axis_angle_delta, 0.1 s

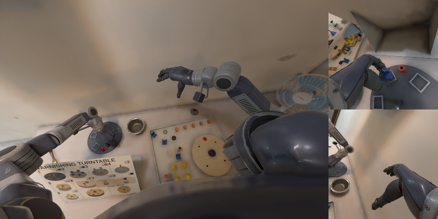R 432 -148 421, 32 27 -91, 70 58 42, 96, tips 15 -12 123, 21 106 124, 4 106 125, -13 107 122, -28 104 102. L 412 266 63, 3 13 -99, 87 48 9, 27, tips 15 -24 124, 24 -66 125, 6 -66 125, -10 -43 56, -22 -41 51. Base. Head -17 57. Camera 100 -20 787, 52 -16 -84, -30 -95 0

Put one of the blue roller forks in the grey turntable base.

right position: 0.0 0.0 0.0; thumb: 0.0 0.0 0.0; ring: 0.0 0.0 0.0
left position: 0.0 0.0 -0.7; rotation: 0.47 -0.56 -0.68 0.4; gripper: 1.2; thumb: 0.1 -1.5 -0.4; index: -0.1 0.7 -0.2; middle: 0.0 0.6 -0.2; ring: 0.0 0.1 0.0; little: 0.1 0.0 0.0
base: 0.0 0.0 0.0
